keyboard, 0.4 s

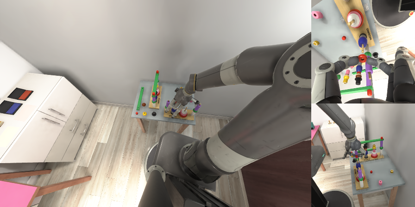R 155 675 370, -18 98 11, -54 -1 -84, 19, tips 0 -23 158, 30 103 173, 0 19 160, -30 94 176. Camera 870, 0 88 48, 100 0 0

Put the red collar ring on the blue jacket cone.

> f6 x15
